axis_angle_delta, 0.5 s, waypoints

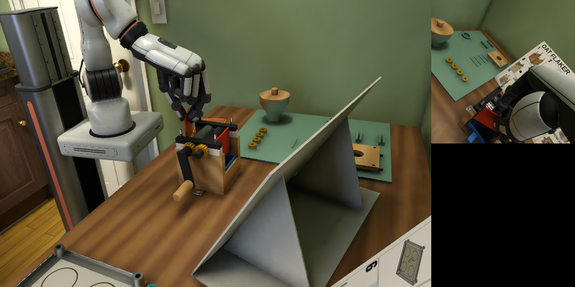R 489 -300 175, 5 2 -100, 98 19 5, 0, tips 21 56 177, 33 76 178, 9 76 178, -15 61 79, -31 59 72. Base. Camera 763 -973 463, -26 85 -46, 96 27 -6

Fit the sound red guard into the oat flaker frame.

position: 0.9 -0.1 0.0; rotation: -0.01 -0.01 -1.00 15.5; thumb: 0.1 1.4 -0.4; index: -0.2 -0.8 -0.3; middle: -0.1 -0.7 -0.3; ring: 0.0 0.1 0.0; little: 0.1 0.0 0.0
base: 0.0 0.0 0.0
